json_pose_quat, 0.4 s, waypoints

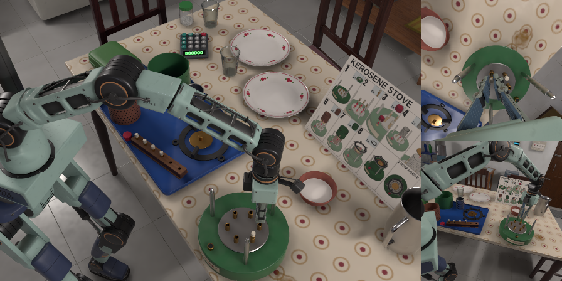R 669 118 906, 0 0 -100, 31 -95 0, 11. Base. Camera 803 -515 1958, -26 60 -76, 93 38 -2
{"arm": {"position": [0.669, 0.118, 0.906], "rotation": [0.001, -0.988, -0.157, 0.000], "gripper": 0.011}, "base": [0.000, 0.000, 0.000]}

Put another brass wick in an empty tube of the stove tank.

{"arm": {"position": [0.669, 0.118, 0.902], "rotation": [0.002, -0.988, -0.155, -0.004], "gripper": 0.007}}
